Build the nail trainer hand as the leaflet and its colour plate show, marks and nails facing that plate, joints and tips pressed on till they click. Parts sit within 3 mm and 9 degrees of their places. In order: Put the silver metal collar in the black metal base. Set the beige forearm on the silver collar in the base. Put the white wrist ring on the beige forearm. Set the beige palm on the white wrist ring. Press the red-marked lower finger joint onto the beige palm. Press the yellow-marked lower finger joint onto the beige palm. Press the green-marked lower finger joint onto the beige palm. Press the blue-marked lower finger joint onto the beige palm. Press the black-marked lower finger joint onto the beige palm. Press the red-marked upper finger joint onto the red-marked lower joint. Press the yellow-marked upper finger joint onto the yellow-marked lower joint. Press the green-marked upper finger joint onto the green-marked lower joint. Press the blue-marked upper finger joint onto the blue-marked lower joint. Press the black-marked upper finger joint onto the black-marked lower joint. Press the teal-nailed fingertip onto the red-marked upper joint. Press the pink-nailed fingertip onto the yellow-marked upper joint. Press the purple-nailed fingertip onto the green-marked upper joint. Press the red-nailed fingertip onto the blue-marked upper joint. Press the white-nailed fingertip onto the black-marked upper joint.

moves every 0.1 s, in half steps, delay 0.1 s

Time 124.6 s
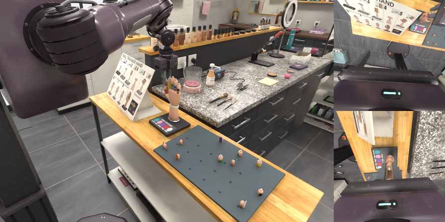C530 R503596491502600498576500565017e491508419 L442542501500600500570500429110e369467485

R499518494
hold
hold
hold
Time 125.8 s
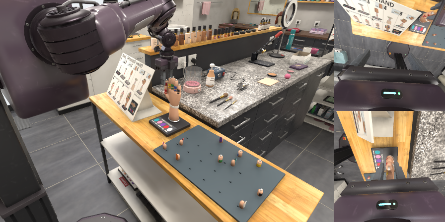C530 R503595491500600500576500565029e494505417 L442542501500600500570500429110e369467485

R523416473500488500500
R538414457500480500500
R548438447500474500500e530446459
R548472445500472502500
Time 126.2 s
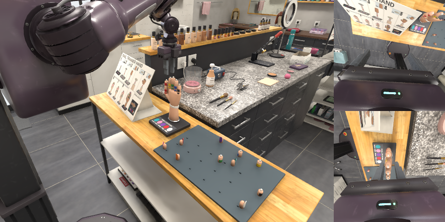C530 R509578485501600500569500572029e501492409 L442542501500600500570500429110e369467485

R535502460500482502500
R516518480500492500500
R505516493
hold
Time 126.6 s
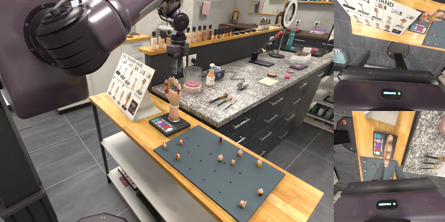C530 R516579478500600500560500580029e505491405 L443542501500600500570500429110e369467485

hold
R499498494500500500500
hold
B502491496
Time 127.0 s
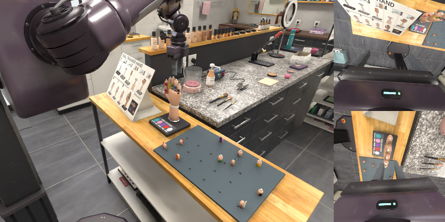C530 R516579479500600500560500580029e505491405 L442542501500600500570500429110e369467485

B507477489
B511463482
B513454478
B513451476
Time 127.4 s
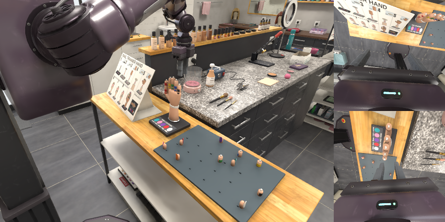C530 R529579469501600500563500578029e520491392 L456543495501600500568499426110e388467479

B512455478
B509467484
B504483492
hold
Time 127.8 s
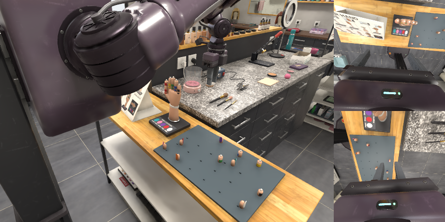C530 R553580450499600501567500574029e533491379 L482542479499600501563501422110e404467472

hold
hold
hold
hold
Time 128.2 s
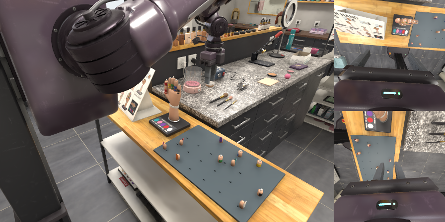C530 R548579453501600500567500574029e532491379 L477543483501600499563499423110e404467473

hold
hold
hold
hold
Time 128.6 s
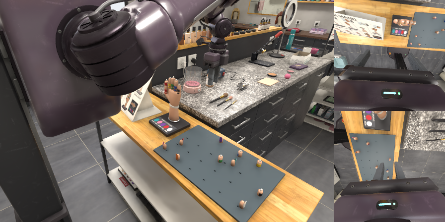C530 R551579451500600500567500574029e533491379 L481542481500600500563500422110e405467472

R499500496
R519518476500498500500
R539536451500494500500
R555552431500492500500
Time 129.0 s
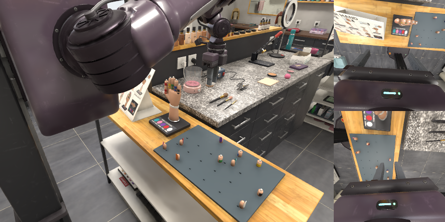C530 R553582449500600500566500575029e536492376 L479543482500600500563500423110e405467472

R563560421500490502500e549532451
R565562419500490500500e550544447
R563564421502490500500e545548450
R561564422500490500500e537546451
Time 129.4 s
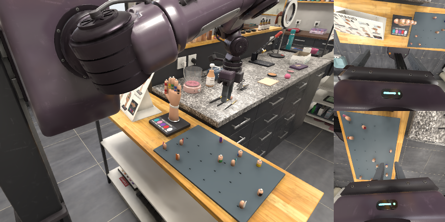C530 R567595432500600500561500580029e547500363 L480542481500600500563500422110e404467472

R565564419500490498500e531548455
R567562419500490498500e529554451
R565564419500490500500e522552459
R563564421500490500500e517552464
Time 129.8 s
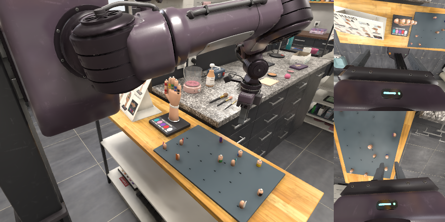C530 R582610415500600500554500584029e554510351 L480542481500600500563500422110e404467472

R559562428500492500500e511552475
R545560442500494500500e504544489
R530556459500494498500e502544500
R516546478e497542507
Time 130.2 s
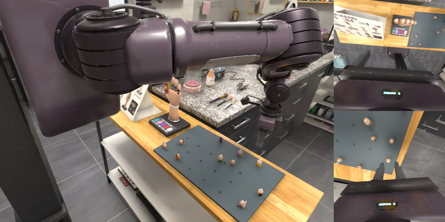C530 R593624401500600499549501587029e555520346 L480542481500600500563500422110e404467472

R505534493
R498518498
hold
hold
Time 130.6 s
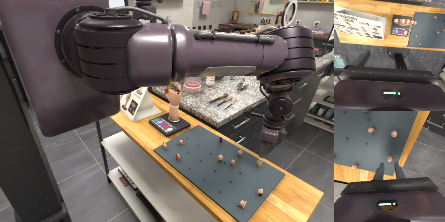C530 R595631399500600499548500588029e555524347 L480542481500600500563500422110e404467472

hold
R498518498502492500500
R496540499502486500500
R496550499
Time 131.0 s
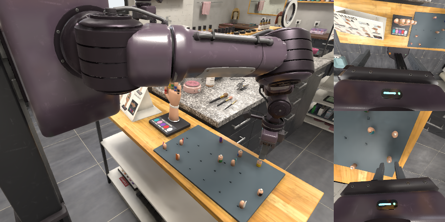C530 R595635399500600500543500590029e555526348 L480542481500600500563500422110e404467472

R498546500500498500500
R498536498
R497524496
R497512496
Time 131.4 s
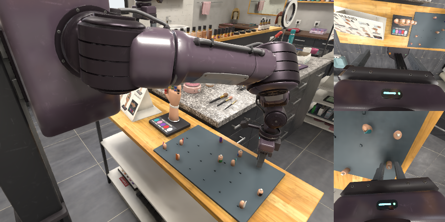C530 R595644400500600500542500591029e553532352 L480542481500600500563500422110e404467472

hold
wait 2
R498498498500500500471
hold
hold
